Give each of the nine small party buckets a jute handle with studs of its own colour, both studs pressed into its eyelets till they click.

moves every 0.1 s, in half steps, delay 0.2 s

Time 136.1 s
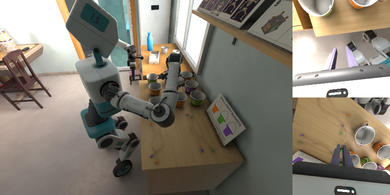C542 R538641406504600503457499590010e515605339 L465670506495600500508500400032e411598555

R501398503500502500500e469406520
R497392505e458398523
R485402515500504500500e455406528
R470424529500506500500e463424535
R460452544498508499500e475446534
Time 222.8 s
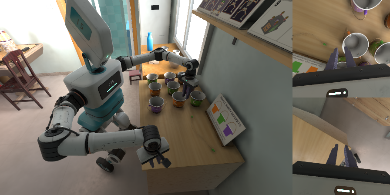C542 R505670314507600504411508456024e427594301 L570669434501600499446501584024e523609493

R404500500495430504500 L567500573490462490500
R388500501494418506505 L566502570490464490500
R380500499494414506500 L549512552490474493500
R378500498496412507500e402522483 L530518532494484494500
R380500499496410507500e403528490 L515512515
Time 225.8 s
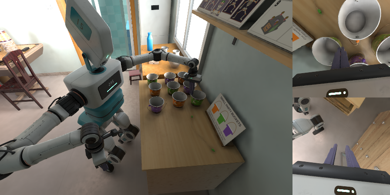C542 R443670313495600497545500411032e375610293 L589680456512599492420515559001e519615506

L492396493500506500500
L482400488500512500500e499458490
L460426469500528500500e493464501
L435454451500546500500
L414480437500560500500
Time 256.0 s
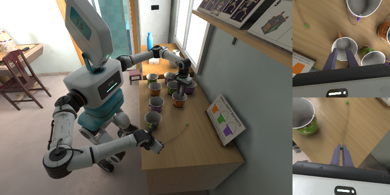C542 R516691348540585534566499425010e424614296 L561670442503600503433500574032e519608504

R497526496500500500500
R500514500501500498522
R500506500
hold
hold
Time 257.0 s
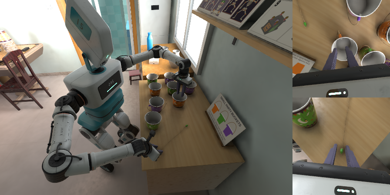C542 R514699346541584537567500426032e420619294 L561670442503600504433500574032e519608504

hold
hold
hold
R500488500493500505500 L500500487
R501478498483496514500 L502500471500502500500
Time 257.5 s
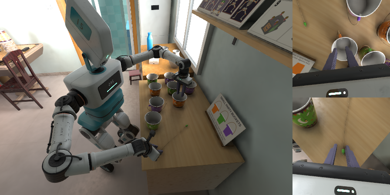C542 R514699346541584537567500426032e420619294 L561670442503600504433500574032e519608504

R502476496472492526500 L504500447500504500500
R504478493462488536500 L505502421500506500500
R503486490456486542500 L506508396499508497500
R502496492456486542500e605462582 L508518381499508497500
R500498496467490532500e579472573 L507540374500508500500
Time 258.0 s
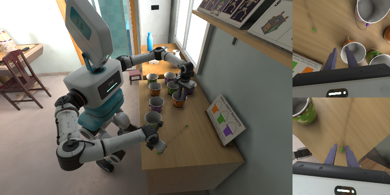C542 R514693345518597517572498431032e433611300 L562670428503600504436499577032e522608493

R501498498481494519500 L507564374500508500500
R501500498491496509500 L506578389499506497500
L506580410499506497500
L507562438
L505538462
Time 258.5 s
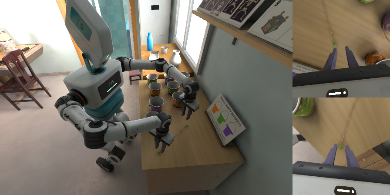C542 R514693344496600496578500437032e451605316 L564686395503600504441499581032e523614460

L504518484497502496500
hold
L502500501
hold
hold
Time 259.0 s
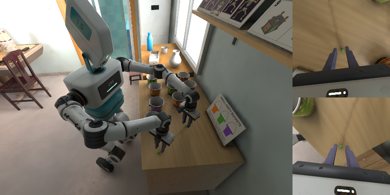C542 R514693344497600495578500437032e451605316 L564693388504600503443500582032e520620448

hold
R500506500500500500497 L502506501500500500497
R500514500 L501514503499498502491
R500524500 L502526505499496502500
R500532500 L503532506500496500494
R498530499500500500493 L503530504502496501500
R501522498 L502522501
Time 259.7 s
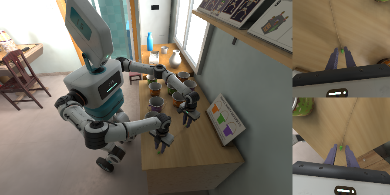C542 R514695344497600496578500437031e452607316 L565695388504600502442500581023e520621449

R501510498
R500504500500500500478 L501504503499500497478
hold
L500500500500500500500
L500500500
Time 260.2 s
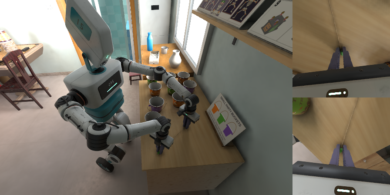C542 R514701344497600496578500437011e452609316 L565701389504600503440500580010e520624448

R500498500 L500498500
R500486500 L500486500
R501468503 L497468496
R510438510503500499500 L488438489499500502500
R522410519505502496500 L477410483498500504500
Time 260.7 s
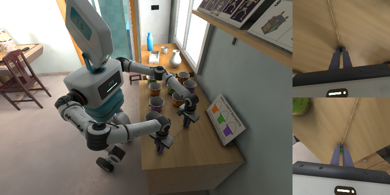C542 R514700344497600496578500437010e452609316 L565700389504600503440500580010e520623449

R526386523505504496500 L465386481497504505500
R524374522505510496500 L456374485496510507500
R511382513502526496500 L443382505497522505500e503434536
R496400503500542500500 L427400529499534502500
R489430499500556500500e485456508 L408430543501548503500
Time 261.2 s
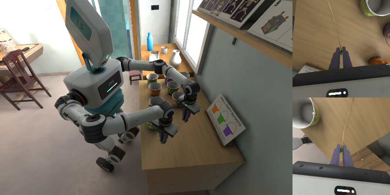C542 R520674348500600499575499434010e451598319 L558674385501600500443501582010e520610450

R486460497500566500500 L393458551503558504500
R487482502502572501500 L380482549503562504500
R490494510502576501500 L371496544501566503500
R492500519500576500500 L369502536501566503500
R492500527500576500500 L368502526503566504500
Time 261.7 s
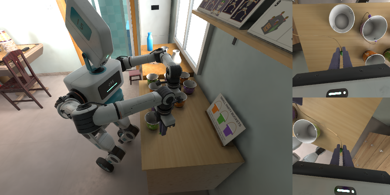C542 R517656349500600500528500404010e448588320 L531656396501600499487501599010e523600470

R489502537500576500500e501476519 L370502513503566504500e499494486
R489504546500576500500e502474522 L375506505503566504500e497492469
R484518550500570500500e505482521 L388520496501562503500
R482536549502560501500e505490516 L407540491501552503500
R483560539502542501500 L435562490501538503500
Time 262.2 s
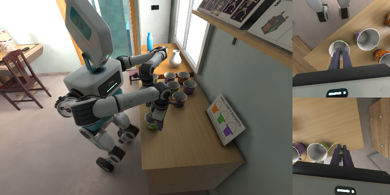C542 R514657358500600500456500410010e448582324 L496656402501600500548500588010e522599471

R488576526500526500500 L461576492499524502500
R495566513500514500500 L481566497499512502500
R498542504 L494542499
R500518500 L498520499
hold
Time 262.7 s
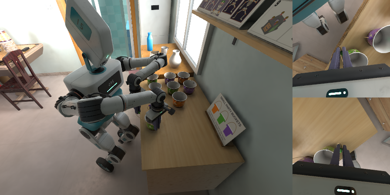C542 R511672367499600500427499431010e451584327 L480672400500600500573500568010e523607462

R501500498
hold
R500500500
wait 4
R503504506 L507504504
R510508515 L515508510
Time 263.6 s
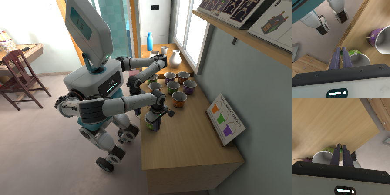C542 R511675367500600500427500432010e451585327 L480675400500600500573500568010e523608461

R521514525 L526516519
R529520534 L536520526
R535522537501502498500 L540522531
R534522534 L536522531
R525516525 L526516523
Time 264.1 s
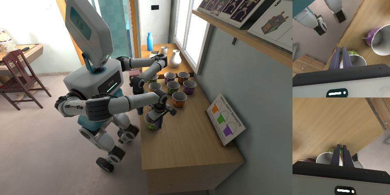C542 R515678372499600500427499432010e456588332 L485678404500600500573500568010e524611468

R516510516 L515510515
R506504510 L510504503
R496500507 L507500495
R494498506 L506500494
R495500504 L505500496
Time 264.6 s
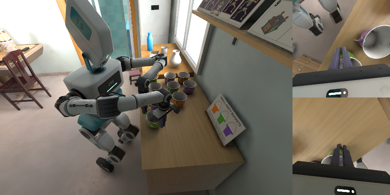C542 R521682378500600500426500432010e461592338 L492681409500600500573500568010e525613477

hold
L501502498
R500502500
R500504500 L501504498
R499506502 L500504500
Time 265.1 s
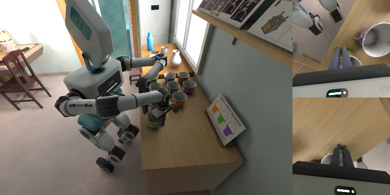C542 R520682379500600500427500432010e461591338 L493682408500600500573500568010e525613476

L500504500
R497502501 L501502498
R497500501
R496500503 L505498496
R494498506 L506498494
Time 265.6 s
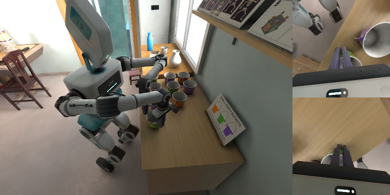C542 R520682379500600500427500432010e461592338 L493683408500600500573500568010e525614476

R492498511 L507496490
R488498514 L511496488
R483500518 L516496484
R481500522 L519494481
hold
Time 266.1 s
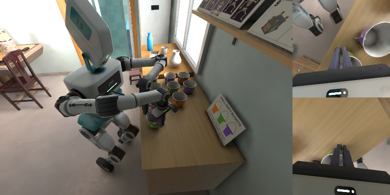C542 R519682379502600498426500432010e461590338 L493682408498600502573500568010e525614475

hold
R487508520 L511496488e500492504
R490508515 L508496493e499490506
R492506511 L508496493
hold
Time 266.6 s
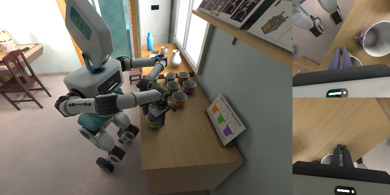C542 R519681379503600498426501433010e460590338 L493682407497600503574500568010e525614474

hold
hold
R496502507 L504496497
R500500500 L499496502
R506498494 L494496506
R508496489 L490496510
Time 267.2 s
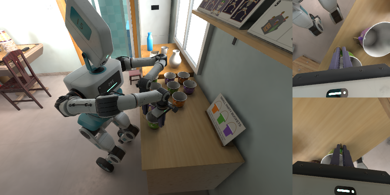C542 R519682379501600499426500432010e461591338 L493682408499600501573500568010e525613475

R506498494
hold
hold
hold
hold
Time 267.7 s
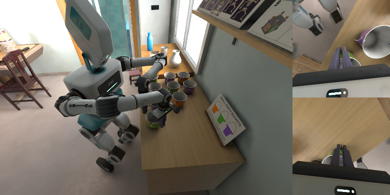C542 R521681378500600500427500432010e461592338 L492681409500600500573500568010e525613477

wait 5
R501486498 L499486502
R502472496 L496472503
R503468490 L489470503
R501474482 L483476502
R493486476 L475484496
R484496471 L470494488
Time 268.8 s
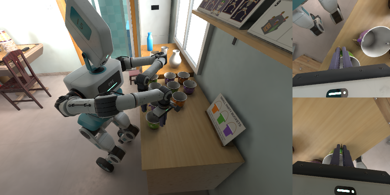C542 R521677377500600500427500432010e460590337 L491677410500600500573500568010e525610477

R475500470 L469500478
R467500473 L471502470
R466500479499498502500 L474500468
R470500484 L480500471
R479500489 L488500480
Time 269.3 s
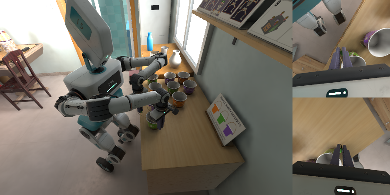C542 R516675370501600500427501432010e455587330 L483675405500600500573500568010e524608468

R488500493 L493500487
R495500497 L497500494
R498500499
hold
hold
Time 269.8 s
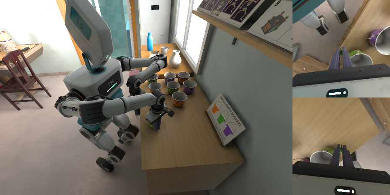C542 R511675367500600500427500431010e451585326 L480675400500600500573500568010e523608461

hold
hold
hold
hold
hold
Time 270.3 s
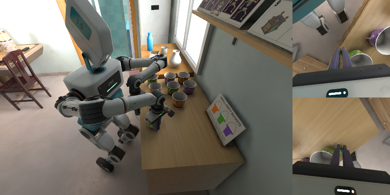C542 R511675367500600500427500431010e451585326 L480675400500600500573500568010e523608461

R505504507 L507504504
R514508517 L518508510
R525514530 L531514522
R535520540 L543520530500498500500e509508555
R542522544 L546522537
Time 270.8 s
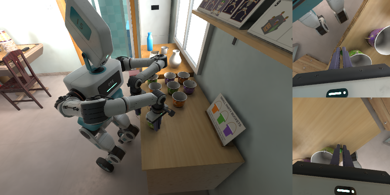C542 R511675368500600500427500431010e453586328 L481675401500600500573500568010e524609463

R542520541 L543520537
R529516530 L532516529
R518510517 L518510517
R510504507 L508504507
R504500502501500498500
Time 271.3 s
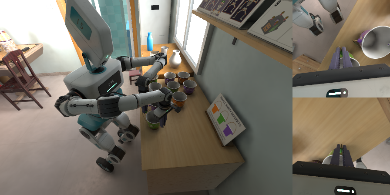C542 R522681379499600500427499431010e462593339 L493681410499600500572501569010e525612478

hold
hold
R496500503 L502500496
R494500506 L505500496
R495500504 L505500496
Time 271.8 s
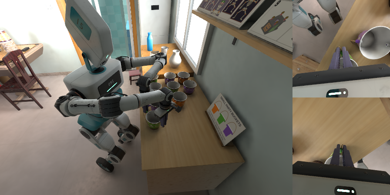C542 R523681380500600500427500431010e463593340 L494682411500600500573500569010e525613479

R495500504 L503500495
L503500495
R499502502
L503502499
R497504501 L500504500
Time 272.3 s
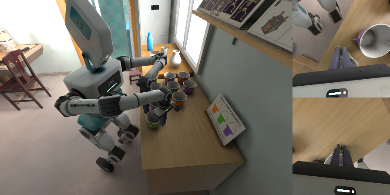C542 R522682381500600500427500432010e462593340 L494682410500600500573500569010e525613478

R497506501 L500506500
R499506502
R498502504 L503502499
R498500504 L504500497
R495498504 L505498496
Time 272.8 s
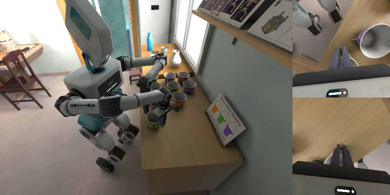C542 R522682381500600500427500431010e463593340 L495682410500600500573500569010e525613478

R494498506 L506498494
R493498510 L507498490
R489498512 L511496488
R487498516 L514496487
R486500517 L515496485
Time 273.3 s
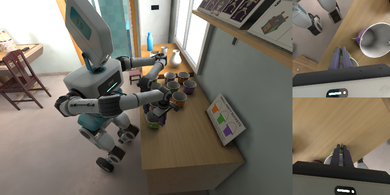C542 R521682381501600499427500432010e462592340 L495682409499600501573500569010e525613478

hold
hold
R493504508 L505498496
R498504504 L500498500
R501502503
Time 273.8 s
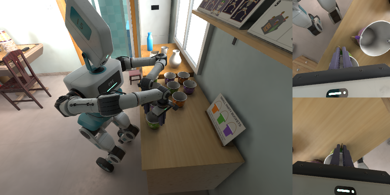C542 R520682382502600499427500432010e462591340 L496682408498600502573500569010e525613477

hold
hold
R500500500500500500514
hold
hold
hold
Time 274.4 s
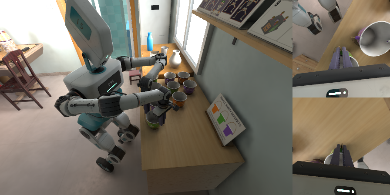C542 R521682382500600500427500431010e462592340 L496682409500600500573500569010e525613478

R500500500
hold
R499498497
R499488486500498500500
R498472470500496500504e485480485
R490446451500494500500
R478422431500492500510
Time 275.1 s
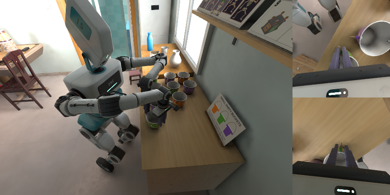C542 R520681381500600500428500431024e462592339 L496682408500600500573500569010e525613478

R466402416500490500500 L510488503500494500500
R453392406500488500511 L526470507500486500500
R442402405499486502500 L550442516500476500500
R433424406499486502505 L573418524501464498500
R423452411499486502500 L596396529501452498500e487450545
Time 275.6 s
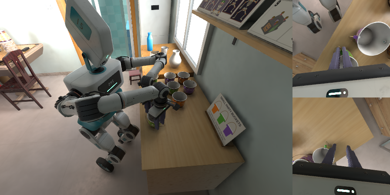C542 R513658361501600500434501425039e447580325 L499679409500600500569500573010e525612480

R414476415499486502506 L608384531502446501500e484448537
R407492420499486502500 L613394534502444501500
R399498422498486504505e397516446 L615418535501444498500
R390502426500488504500e388524450 L618448535502442496500e489466508
R384502432501488503503e382536457 L618474535502442496500e493470501
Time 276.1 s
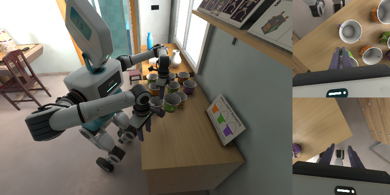C542 R491646337502600500445501417050e421579307 L525651417499600500530501595010e521600491

R392502443499488502500 L618500535502442496500e498492495
R407502458498490504500 L618522535502442496500e505510487
R434502471498494504500 L620546535501442498500e510518478
R459502482499496502500 L618562535501444498500
R481500492 L606582531502450496500
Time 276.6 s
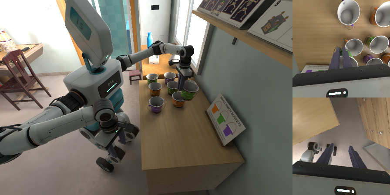C542 R462646320501600500455501411058e391589296 L557645427499600500475500597010e520596490

R495500497 L592596527503456495500
L569598519502466496500
L545594513502478496500
L522580505
L506564501501498498500
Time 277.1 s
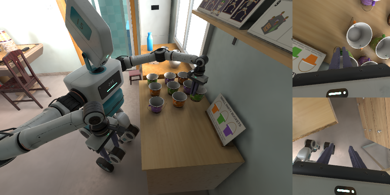C542 R457646318501600500456500410058e386592295 L582664435499600500437499577010e524606480

L500542500
L501524498498500499514
L500512500
hold
hold
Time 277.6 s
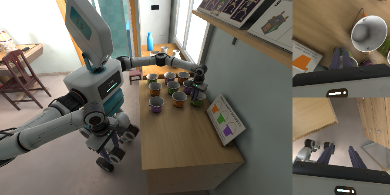C542 R457647318501600500456500410058e386592295 L586681436500600500431500573010e525613480

hold
hold
L495486497500496500500
L487468495500492500507
L478440499500484500500
L465416506502476501514
